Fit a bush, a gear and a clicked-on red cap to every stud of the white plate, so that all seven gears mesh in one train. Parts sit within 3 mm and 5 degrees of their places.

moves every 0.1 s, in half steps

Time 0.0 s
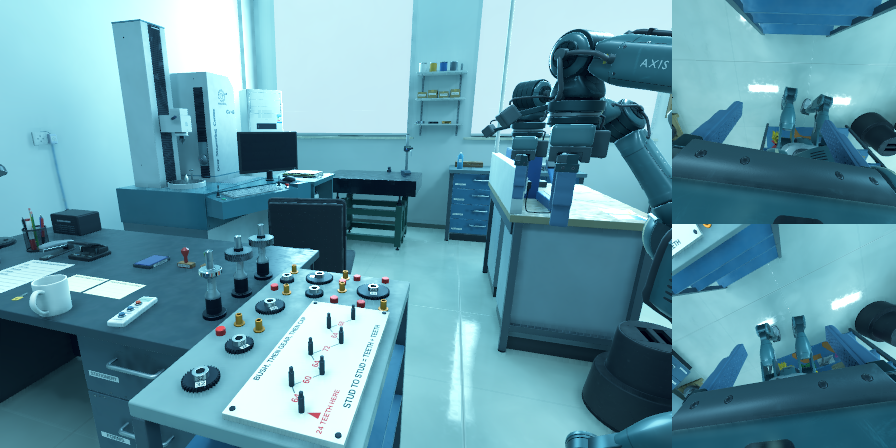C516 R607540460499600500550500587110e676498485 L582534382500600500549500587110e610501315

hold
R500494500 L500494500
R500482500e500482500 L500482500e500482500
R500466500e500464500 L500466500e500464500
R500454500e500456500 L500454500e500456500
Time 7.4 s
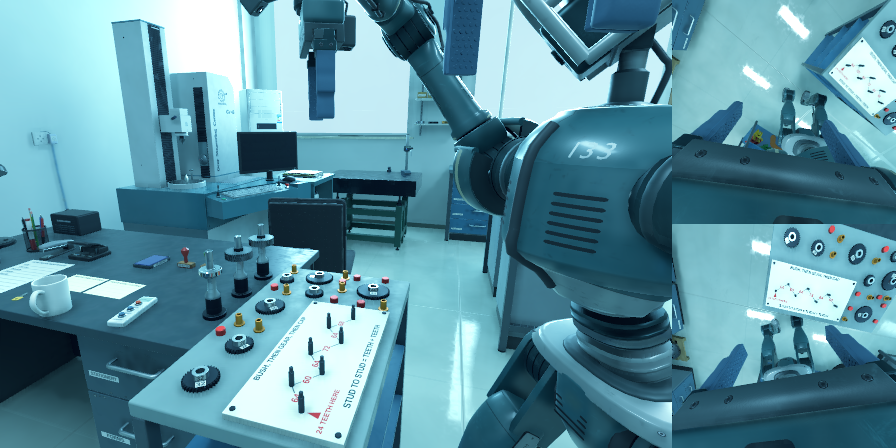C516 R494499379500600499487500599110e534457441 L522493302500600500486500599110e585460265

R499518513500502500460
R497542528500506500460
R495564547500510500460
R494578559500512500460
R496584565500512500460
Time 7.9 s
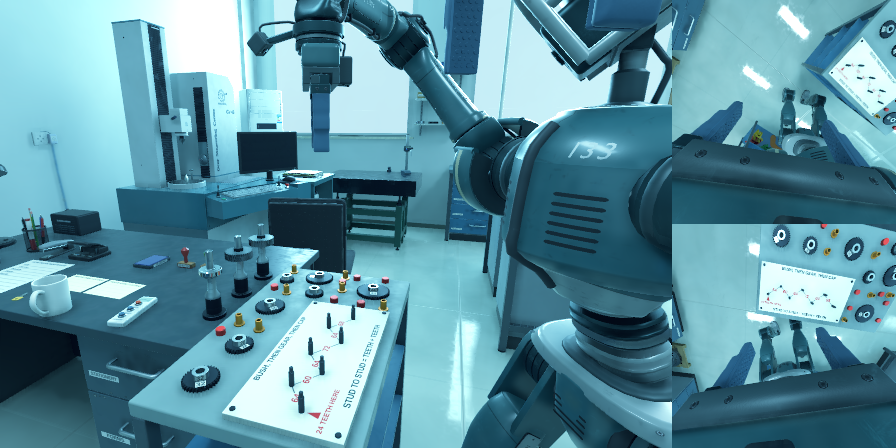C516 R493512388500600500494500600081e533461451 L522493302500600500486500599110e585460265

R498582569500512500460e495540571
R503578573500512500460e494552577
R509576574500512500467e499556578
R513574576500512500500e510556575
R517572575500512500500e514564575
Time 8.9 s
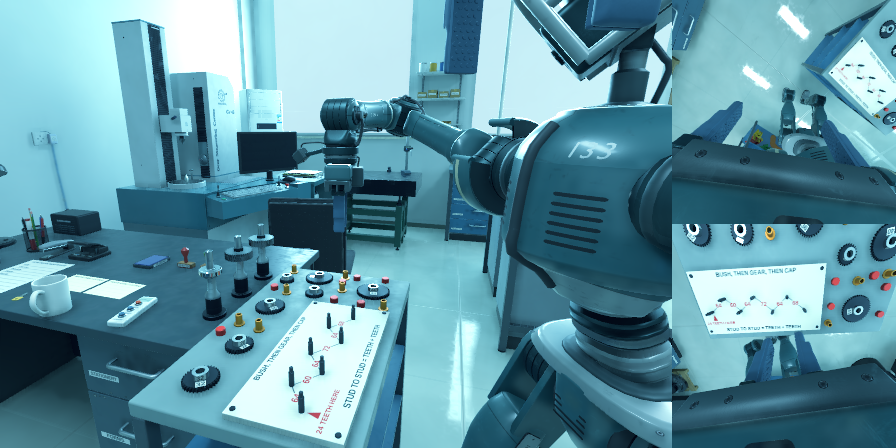C516 R502553429500600499515501599030e543498493 L522493302500600500486500599110e585460265

R548564571502510499500e569592552 L500500500
R552564566502510499500
R552566564500512500500
R555570560500514500500
R556574554502516499500
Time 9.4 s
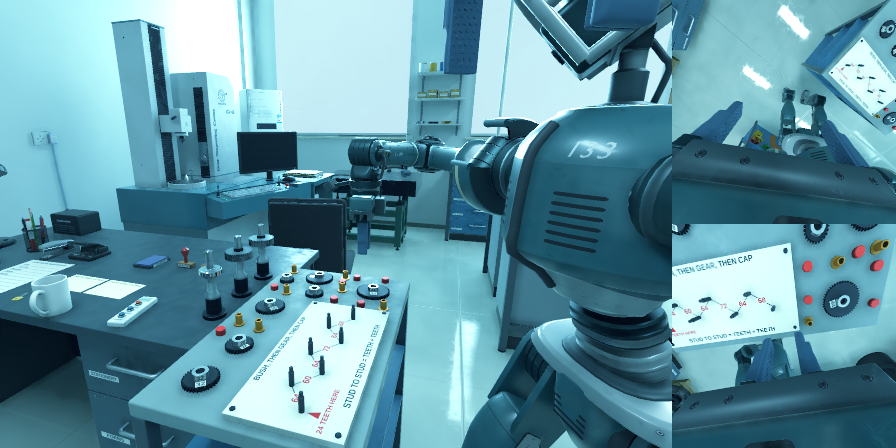C516 R517572447500600499526501597030e566523504 L522493302500600500486500599110e585460265

R553580546502512499500e596550503
R548586540e591526499
R539590529e567504499
R528588520e532482500
R515572512e502472503
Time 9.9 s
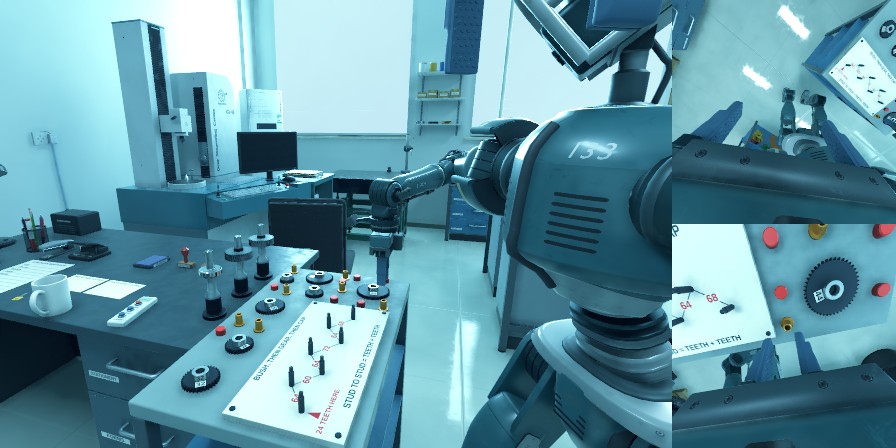C516 R529596457500600500531500595030e586529503 L522493302500600500486500599110e585460265

R505552504e483476504
R500528500e483484504
R499514498e489492502
Re497496502
hold
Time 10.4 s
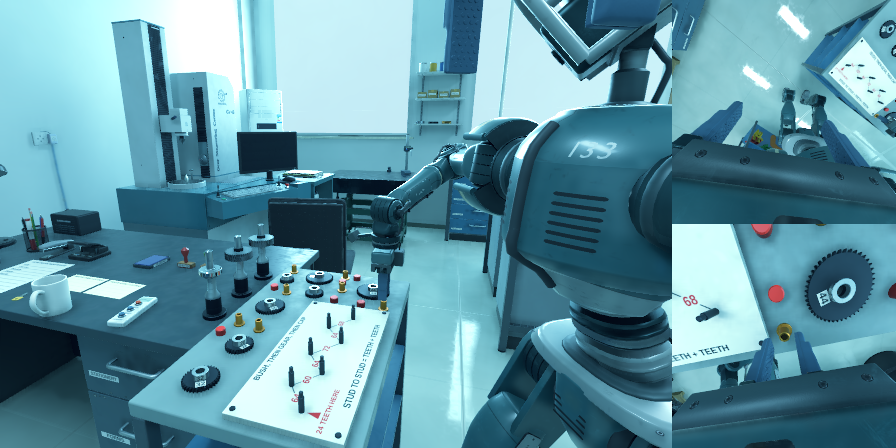C516 R529604458500600500531500595030e583525504 L522492302500600500486500599110e585460265

hold
hold
R498512501
R499522503
R500524500e485490503
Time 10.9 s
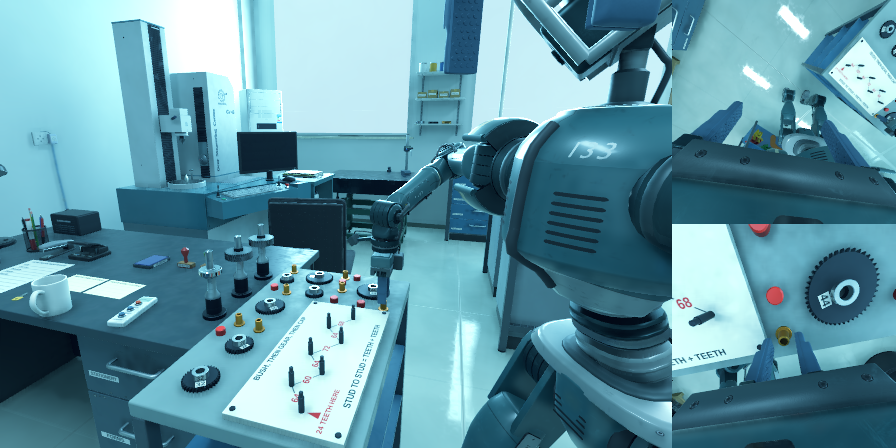C516 R529606458500600500531499595030e581525504 L522493302500600500486500599110e585460265

R500520500498500501500e484488501
Re493492500
R500502500
hold
R500500500500500500470
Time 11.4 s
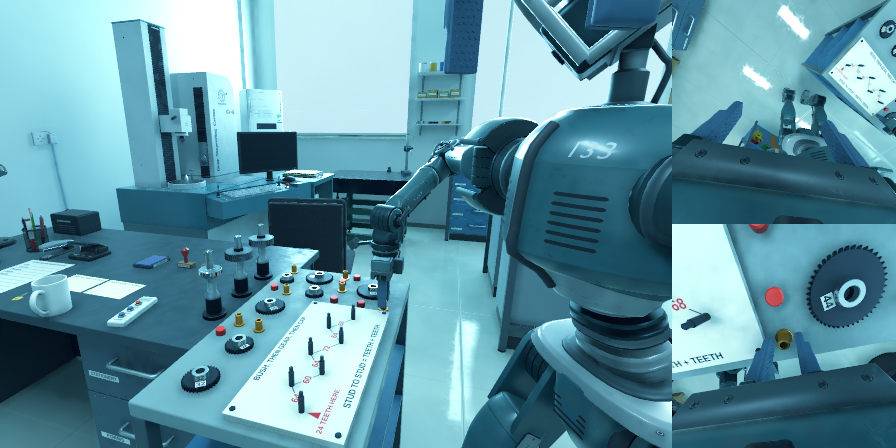C516 R529609458500600500531500595030e579523504 L522493302500600500486500599110e585460265

hold
hold
hold
hold
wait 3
R498476497
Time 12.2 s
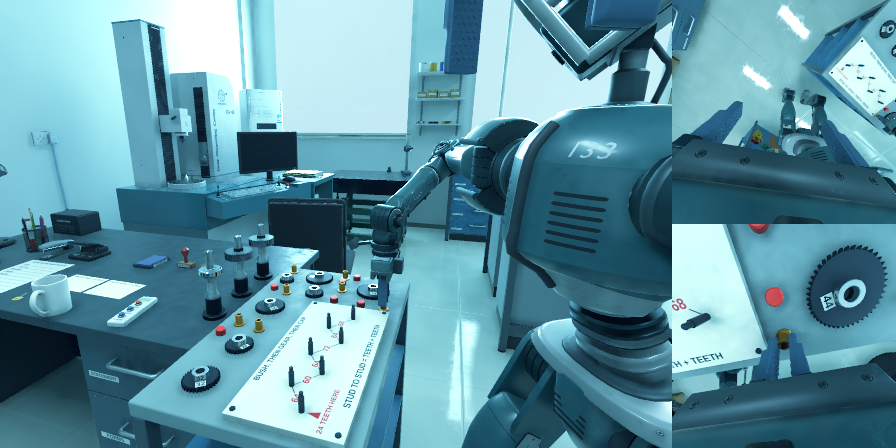C516 R529609458500600500531500595015e579523504 L522493302500600500486500599110e585460265

R493450490
R482432473
R469426454
R457440433
R449460416
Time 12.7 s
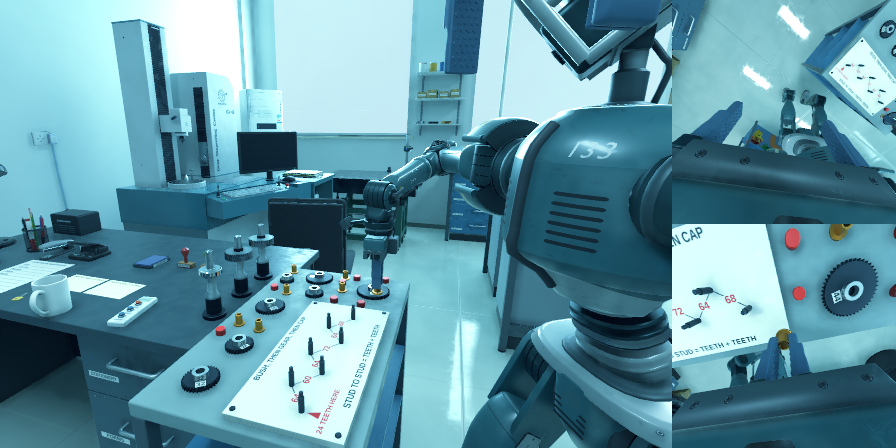C516 R523592448500600500531500595015e570522504 L522493302500600500486500599110e585460265

R446480409
R445492407500500500500e363480455
R447498403e366478441 Le501498497
R450500404e380480429
R451500403
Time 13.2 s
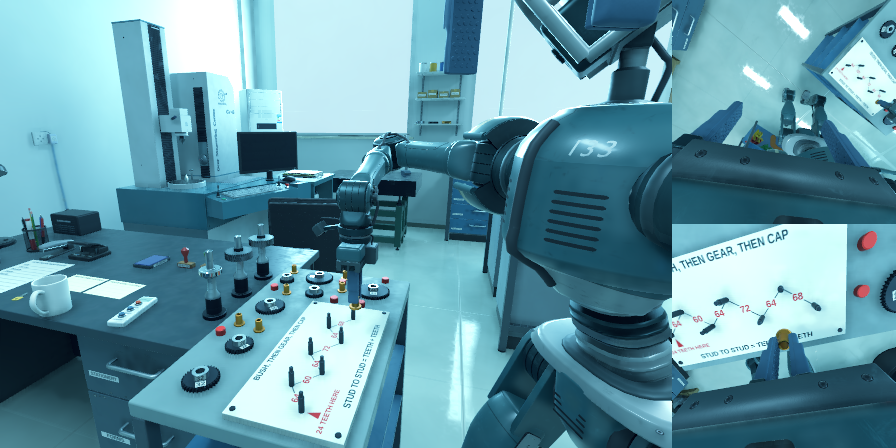C516 R508590422500600500531499595015e533517490 L522493302500600500486500599110e585460265

R451498403
R456498402
R456500399
R456500399
R459500400e446500406
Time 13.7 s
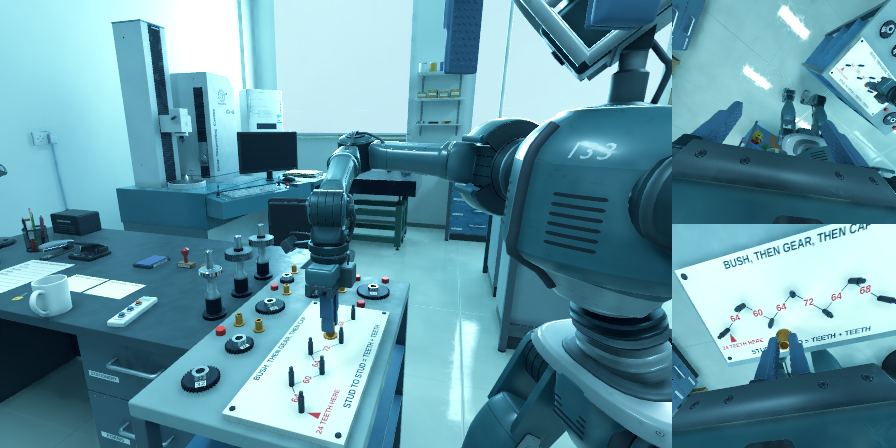C516 R495589395500600500531499595015e510517465 L522493302500600500486500599110e585460265

R459502400e455502405
R461504403e464504404
R468510420
R476514444
R488518472
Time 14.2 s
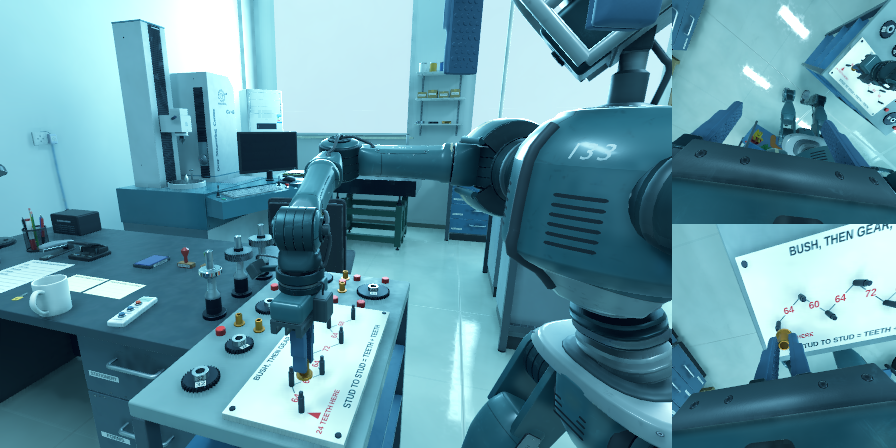C516 R485591372500600500531500595015e502518442 L522493302500600500486500599110e585460265

R496518493
R498516501
R499510503
R500504500
hold
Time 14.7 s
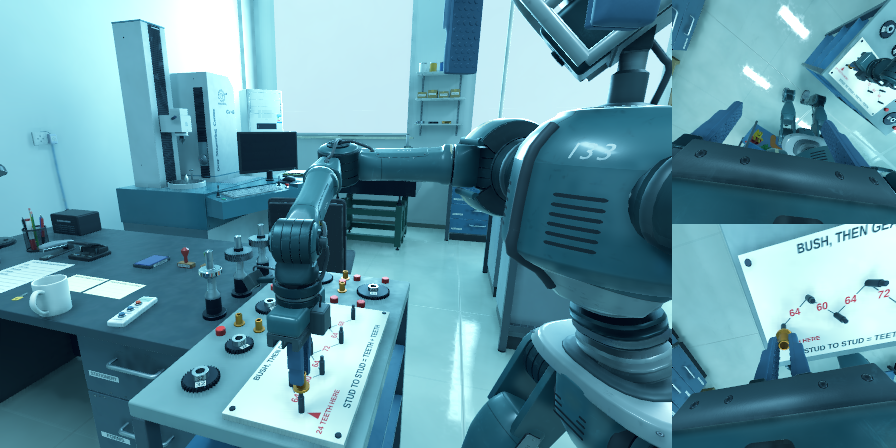C516 R485595371500600500531500595015e501520441 L522493302500600500486500599110e585460265

hold
hold
R500512500
R500524500
R499534498
R499538498
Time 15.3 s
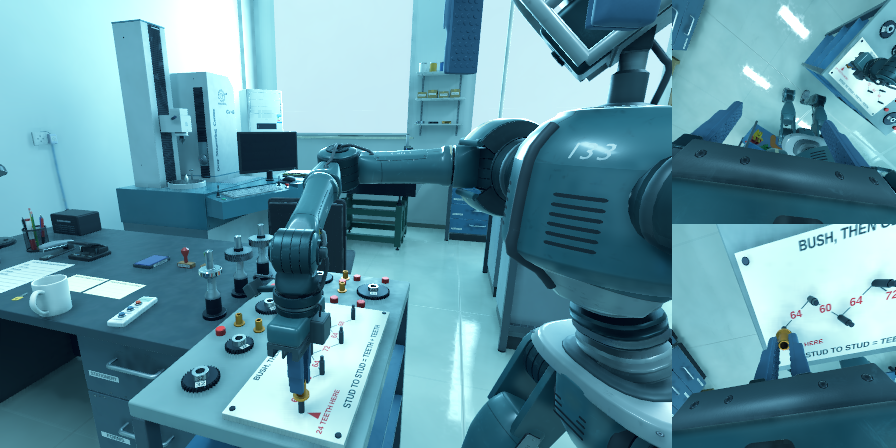C516 R484600370500600500531500595015e501523440 L522493302500600500486500599110e585460265

R500534500
R500528500
R500516500
hold
hold
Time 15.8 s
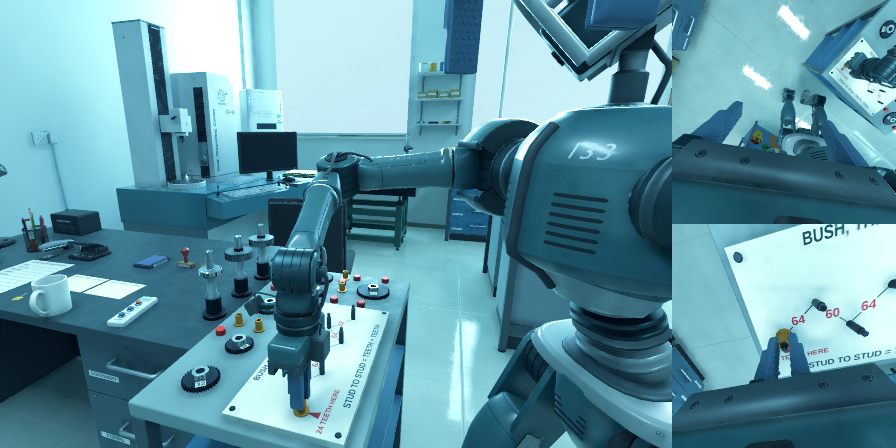C516 R484606370500600500531500595015e501526439 L522493302500600500486500599110e585460265

R500500500500500500510
R500500500500500500508
hold
hold
R500496500
R500478500
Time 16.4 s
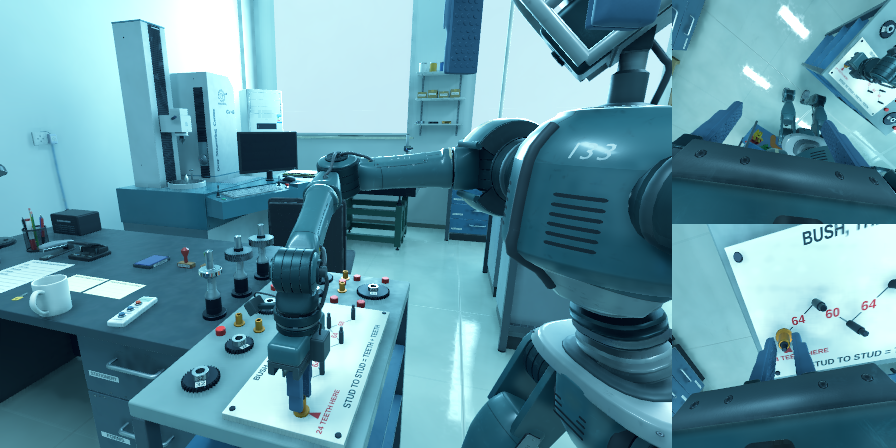C516 R484605370500600500531500595023e501526439 L522493302500600500486500599110e585460265

R496458508500500500507
R479454536
R463464566
R450480584
R447494589
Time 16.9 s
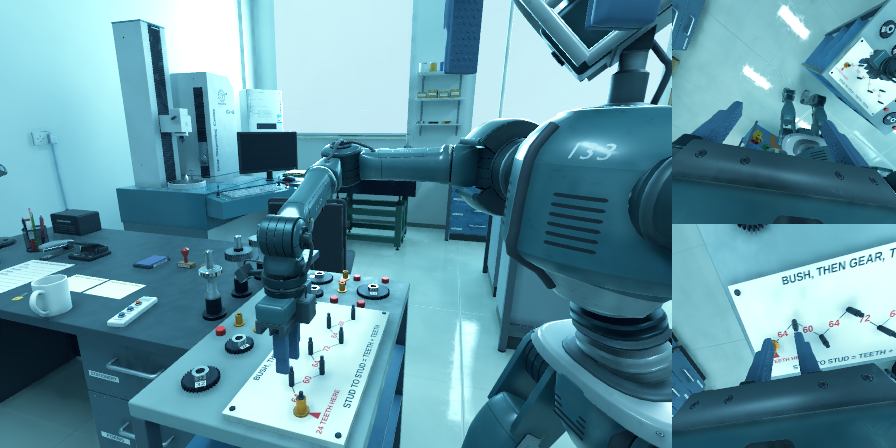C516 R477596383500600500531500595030e504521450 L522493302500600500486500599110e585460265

R444500593
R446500592e519492550
R444500593
R445500590
R446502592
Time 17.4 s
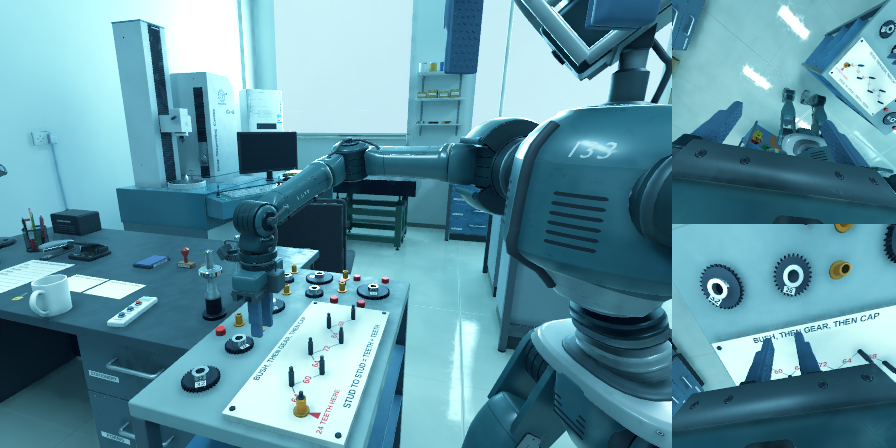C516 R462596409500600500531500595030e509521463 L522493302500600500486500599110e585460265

R444502593
R444504593
R447506589
R448514588
R453524577
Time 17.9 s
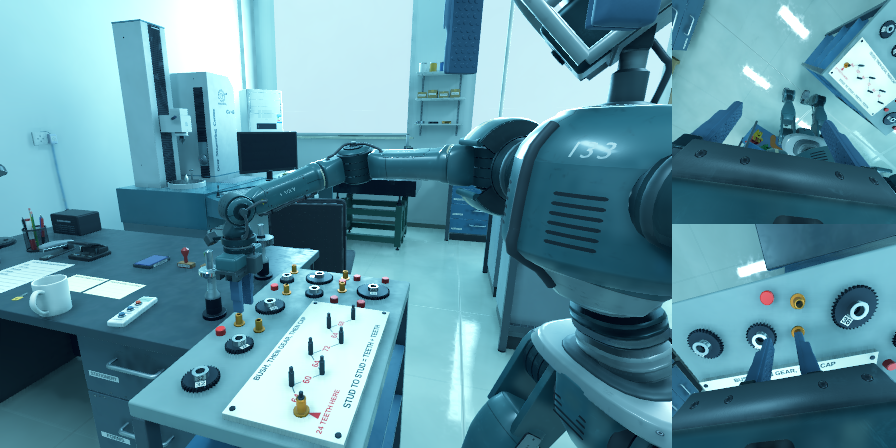C516 R448597434500600500531500595030e512523467 L522493302500600500486500599110e585460265

R468532553
R482532527
R492522510
R498512501
hold
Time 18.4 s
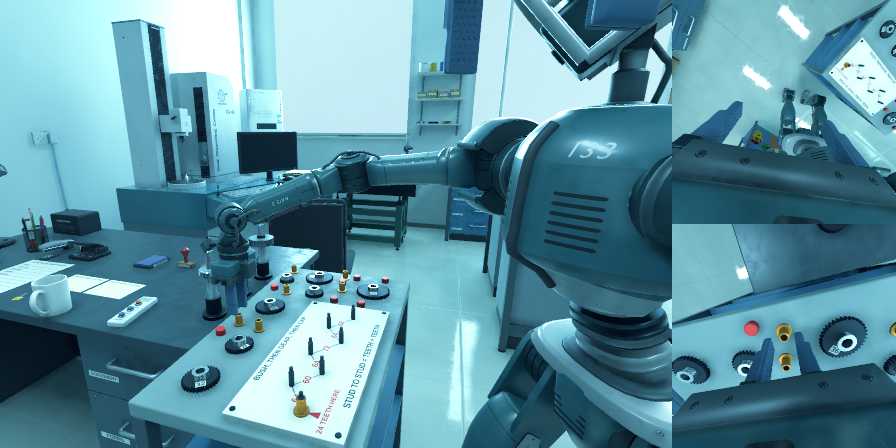C516 R443604442500600500531500595030e511528465 L522493302500600500486500599110e585460265

hold
hold
R500512500
R499522503
R498524501
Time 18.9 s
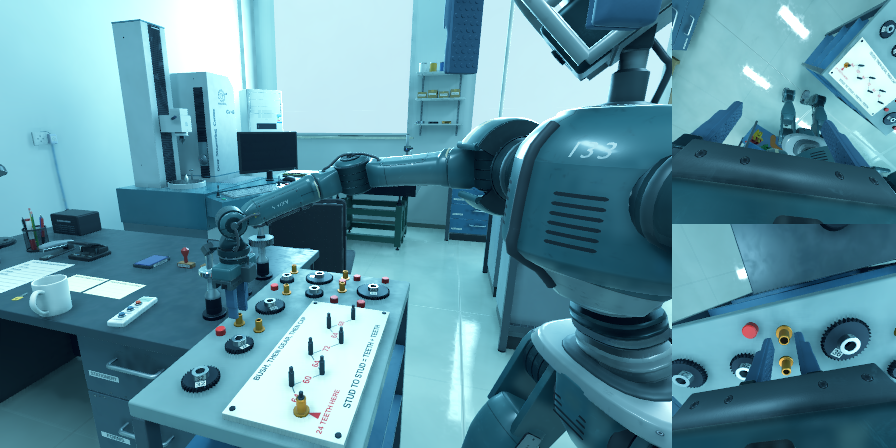C516 R443607442500600500531500595030e510529465 L522493302500600500486500599110e585460265

R500520500
hold
R500502500
R500500500498500501470
hold
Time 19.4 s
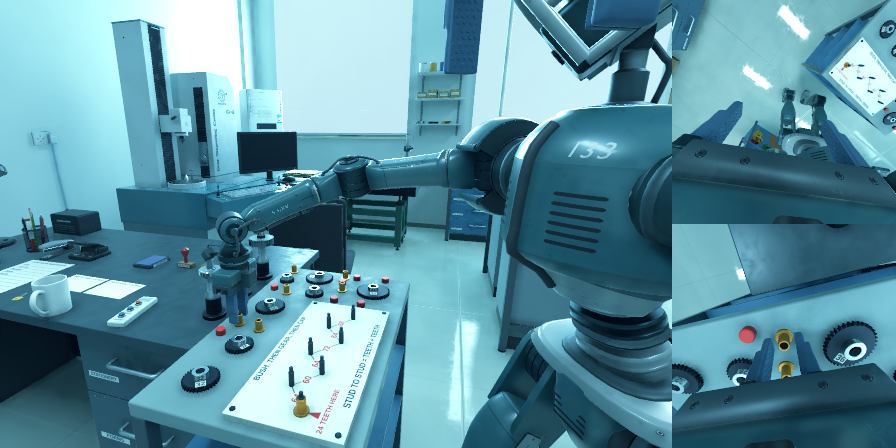C516 R443609442500600500531500595030e510530464 L522493302500600500486500599110e585460265

hold
hold
hold
hold
hold
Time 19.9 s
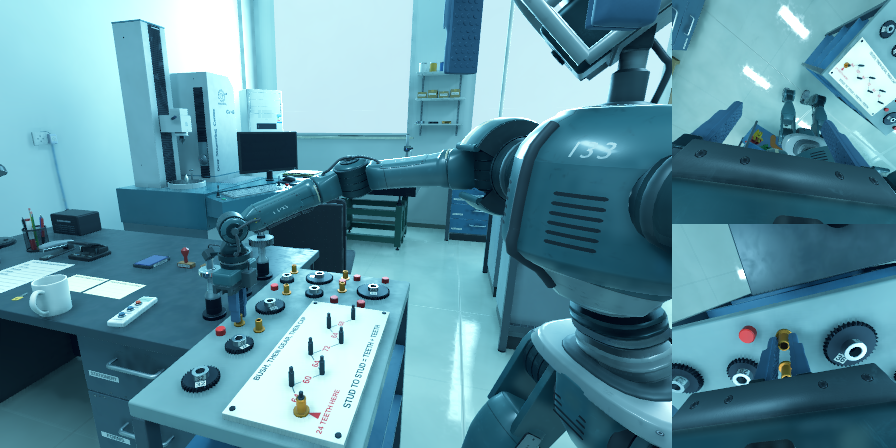C516 R443609442500600500531500595015e510530464 L522493302500600500486500599110e585460265

hold
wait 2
R502480499
R506456494
R513434477
R525426459e507454517
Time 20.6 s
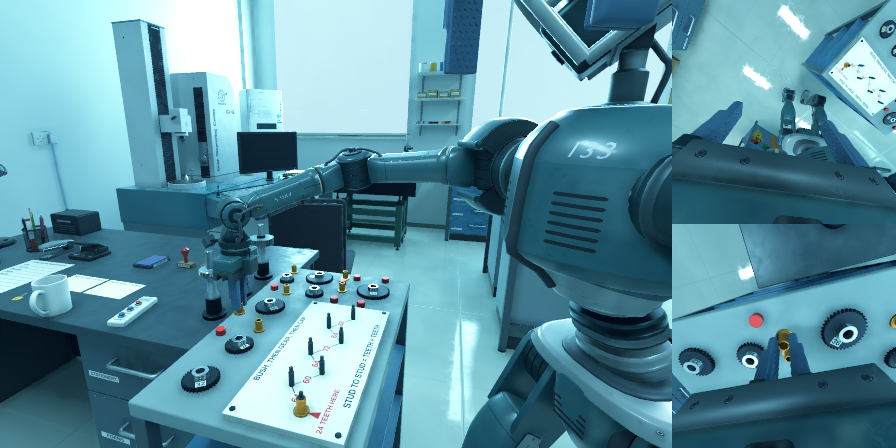C516 R444601440499600500531501595015e512526467 L522493302500600500486500599110e585460265

R539436443
R548456429
R553476421501500497500
R554486415
R556494414
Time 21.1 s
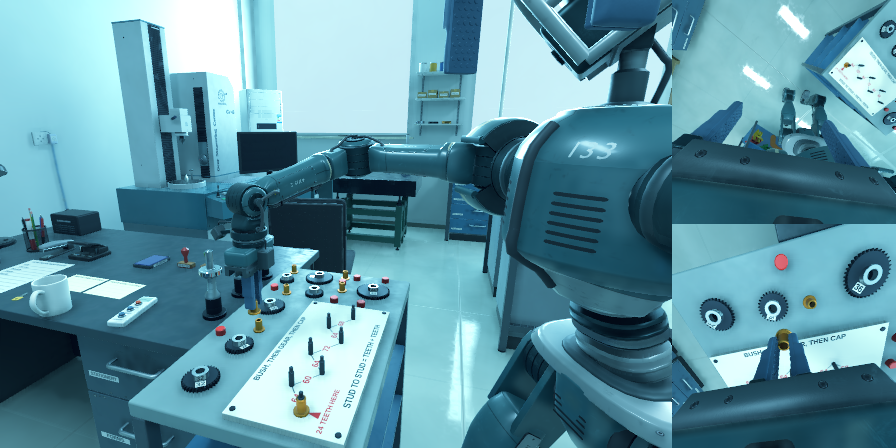C516 R459590418500600500531500595015e512519468 L522493302500600500486500599110e585460265

R557498416
R555500417
R554502415e482492466
R556504414
R552504419
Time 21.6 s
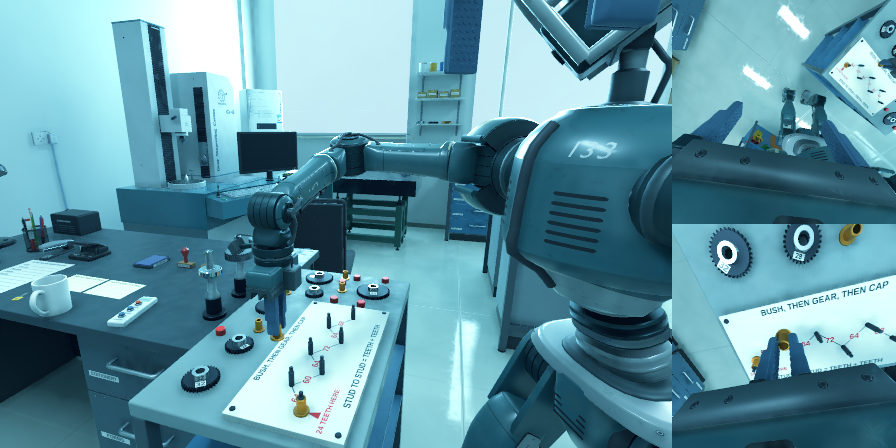C516 R474590394500600500531500595015e507517460 L522493302500600500486500599110e585460265

R543510435
R531514453
R517518474
R504518492
R499514503
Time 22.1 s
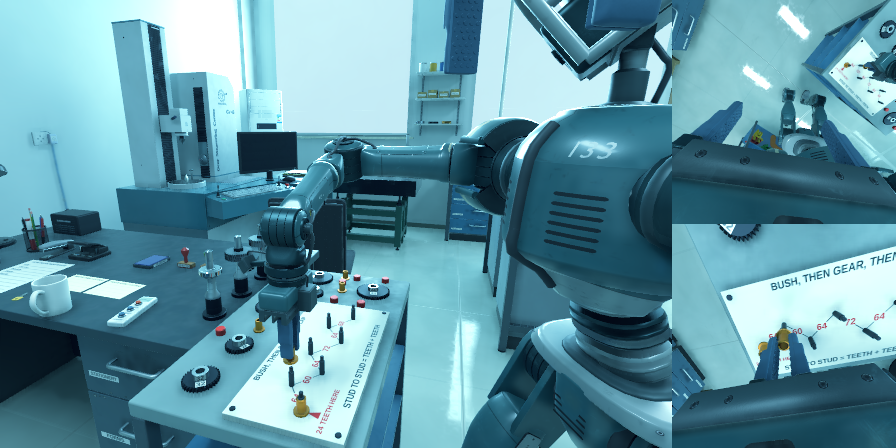C516 R479594386500600500531500595015e505519453 L522493302500600500486500599110e585460265

R499510503
R500504500
hold
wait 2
R500508500
R499516498
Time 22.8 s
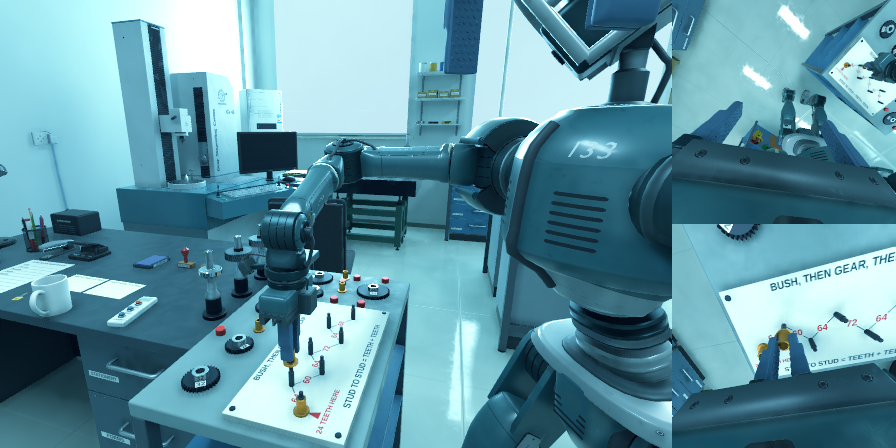C516 R479596386500600500531500595015e505520453 L522493302500600500486500599110e585460265

R499524498
R500530500
R500532500
R500530500
R500526500
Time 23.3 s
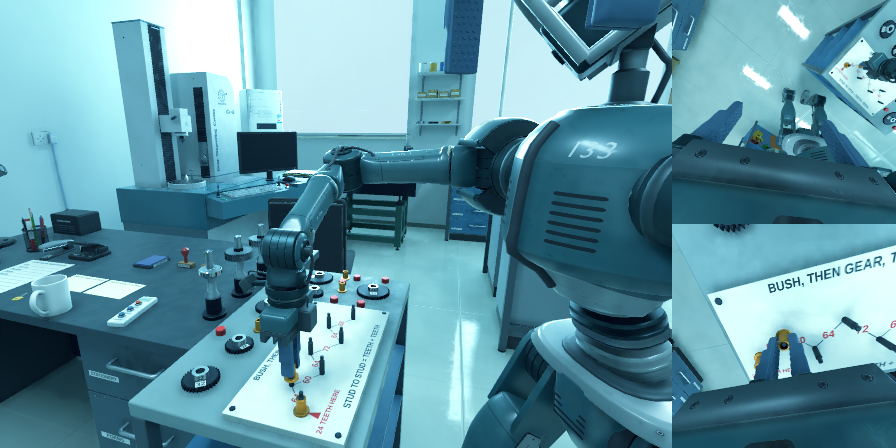C516 R479603385500600500531500595015e504524452 L522493302500600500486500599110e585460265

R500522500
hold
R500506500
hold
hold
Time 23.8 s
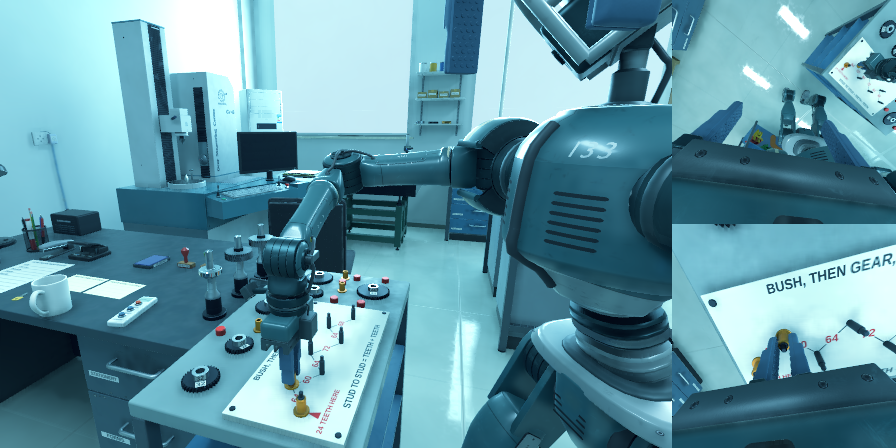C516 R479606386500600500531500595015e504526451 L522493302500600500486500599110e585460265

R500500500500500500510
R499500498500500500508
hold
R500500500
R501496502
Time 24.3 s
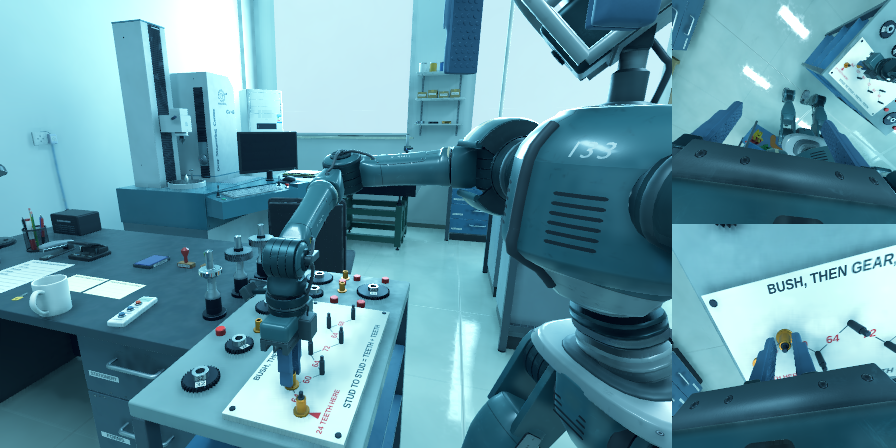C516 R479606385500600500531500595023e504526451 L522493302500600500486500599110e585460265

R501478502
R496460505500500500507
R484454530
R471458561
R462476583e522482555
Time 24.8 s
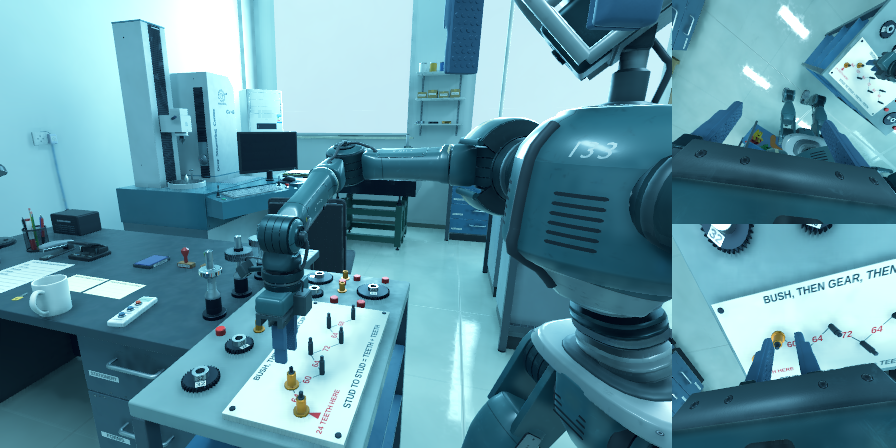C516 R476597392500600500531500595030e506521457 L522493302500600500486500599110e585460265

R458492591e523490552
R456500592e526498550
R455500591e524500542
R454502593e522500536
R454508593
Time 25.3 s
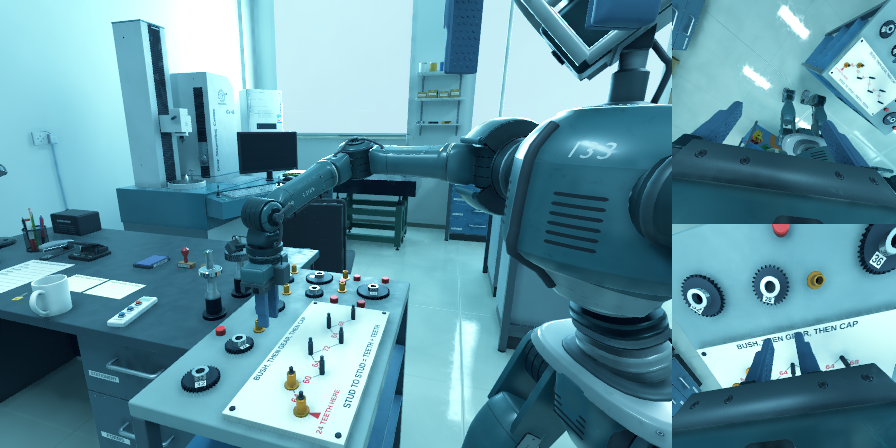C516 R464596418500600500531500595030e513520470 L522493302500600500486500599110e585460265

R459516586
R463524578
R474530551
R486532526
R496522508
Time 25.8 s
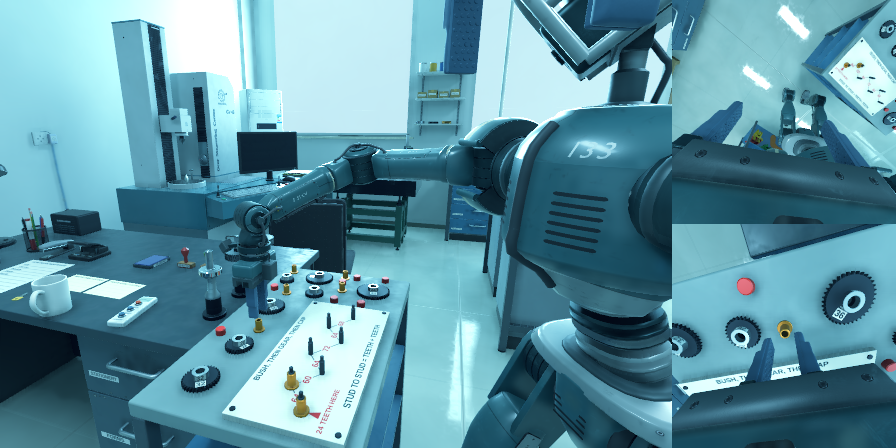C516 R456603435500600500531500595030e515524473 L522493302500600500486500599110e585460265

R498512501
hold
R500502500
hold
hold
R500510500
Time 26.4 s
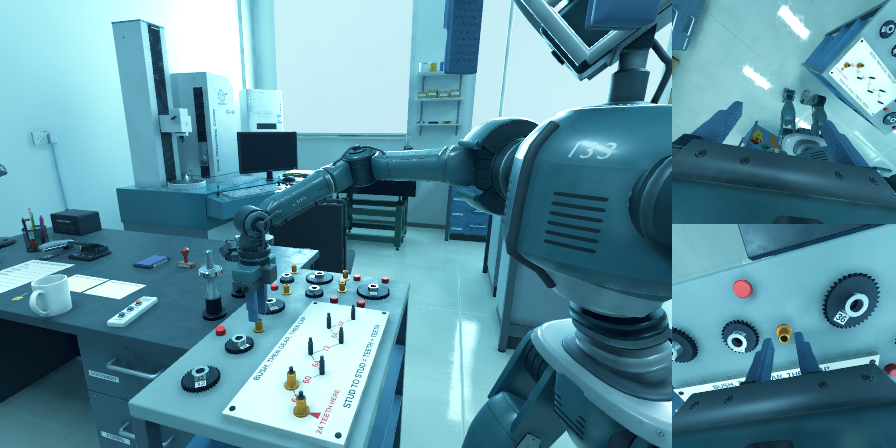C516 R456605435500600500531500595030e515525473 L522493302500600500486500599110e585460265

R499522503500502500500
R499524503
R500518500
hold
hold
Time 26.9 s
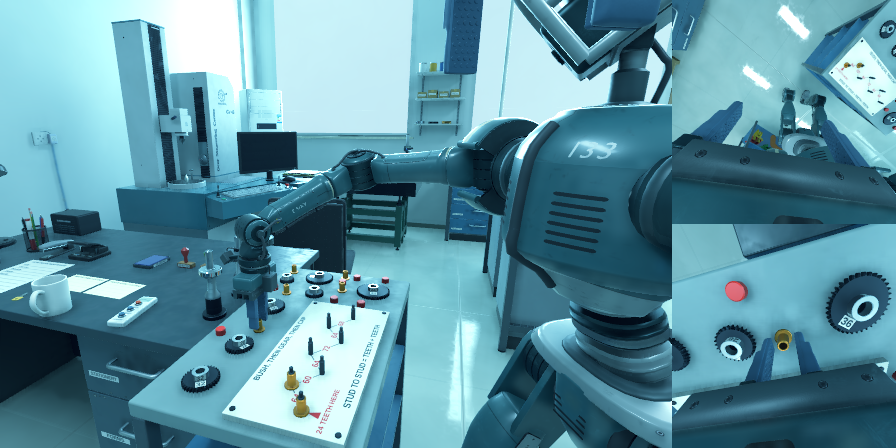C516 R456609436500600500532500595030e515527472 L522493302500600500486500599110e585460265

R500500500500500500470
hold
hold
hold
hold
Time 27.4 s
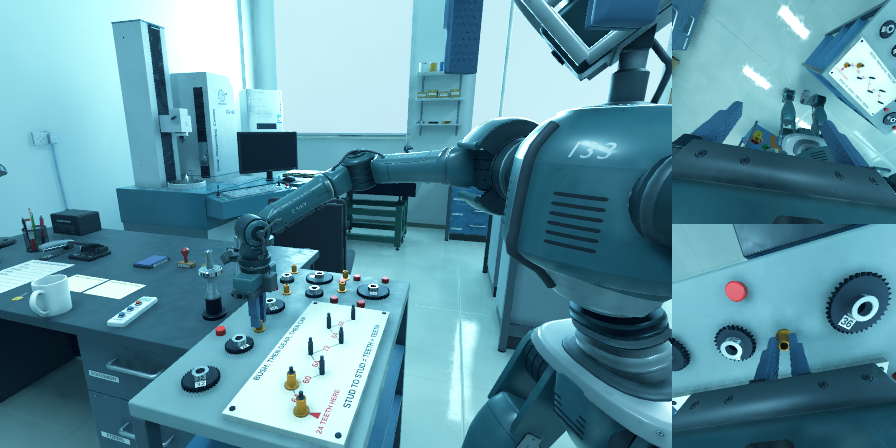C516 R456609436500600500532500595015e515527472 L522493302500600500486500599110e585460265

hold
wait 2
R501480497
R506456494
R518434480
R531426464
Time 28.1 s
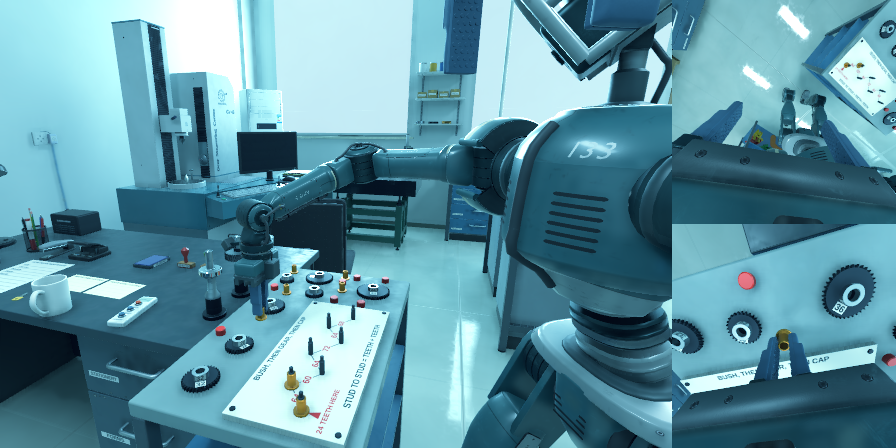C516 R458598432500600500532500595015e516523474 L522493302500600500486500599110e585460265

R546438447e506464508 Le498500501
R557456435
R565474428
R567488424
R565496425
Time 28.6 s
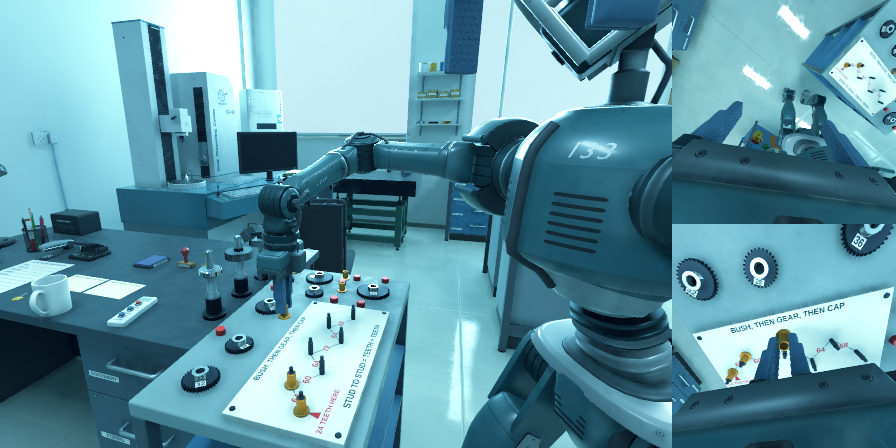C516 R475590413500600500532500595015e516517474 L522493302500600500486500599110e585460265

R567500424
R567502424
R562504427
R550510442e478498464
R537516458
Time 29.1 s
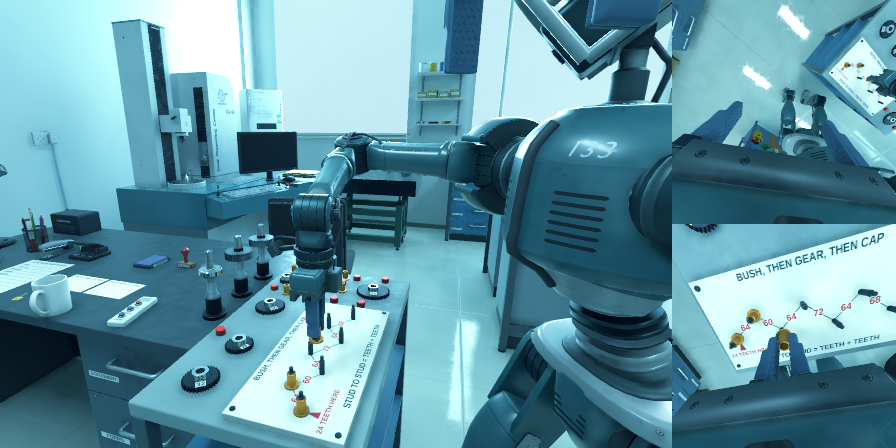C516 R491591395500600500532500595015e510517465 L522492302500600500486500599110e585460265

R520518479
R506518494
R500514500
R500510500
hold
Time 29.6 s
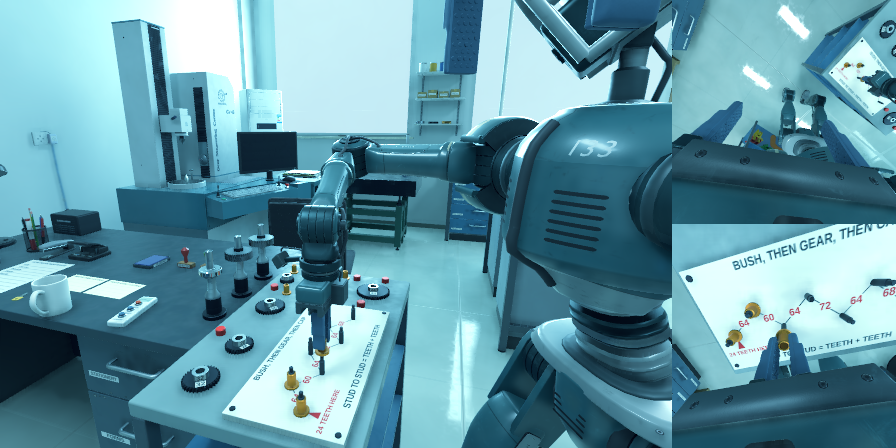C516 R492595393500600500532500595015e509519463 L522493302500600500486500599110e585459265

hold
hold
R498508501
R497516499
R500524500
R500528500
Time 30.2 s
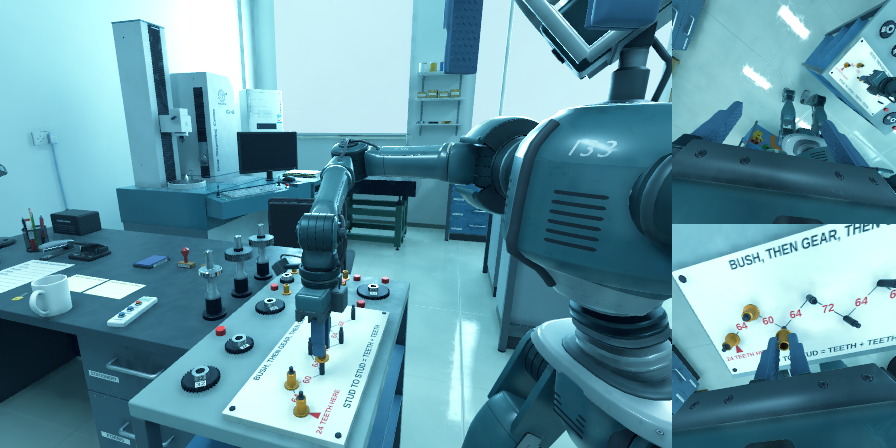C516 R492599393500600500532500595015e509521462 L522493302500600500486500599110e585459265

R500532500
R500532500
R500526500
R500520500
R500512500
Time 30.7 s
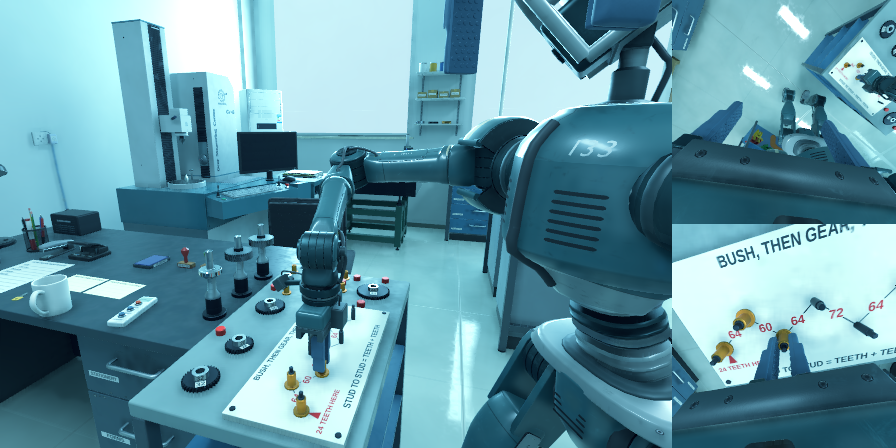C516 R492606393500600500532500595015e508525461 L522493302500600500486500599110e585459265

hold
hold
R500502500500500500510
R500502500500500500508
hold
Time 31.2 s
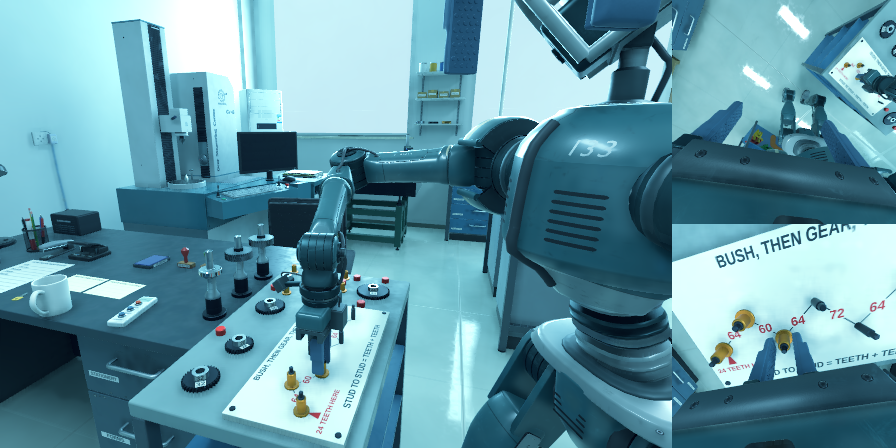C516 R492607393500600500532500595023e508525461 L522493302500600500486500599110e585459265

hold
R500486500
R500464500
R495454521500500500507
R484456554
